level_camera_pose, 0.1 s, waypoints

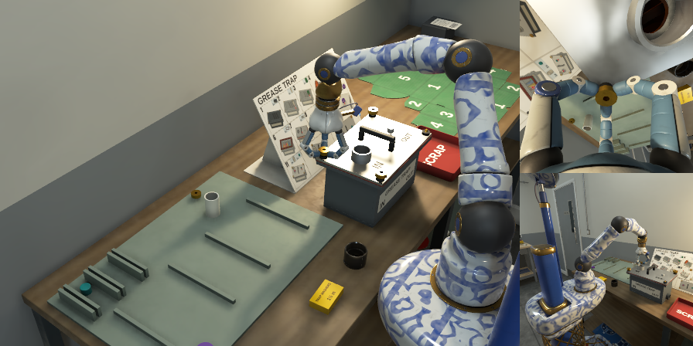R 162 880 1295, 0 100 0, -12 0 -99, 23, tips 0 -20 131, 17 9 131, -17 9 130. Base. Camera 1057, 0 59 81, 100 1 0
R540720574500600500488500401023t500500500i500500500m500500500 B500500500

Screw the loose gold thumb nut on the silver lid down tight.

R541720574500600500443500418008t500511493i486492490m513492490 B500499500
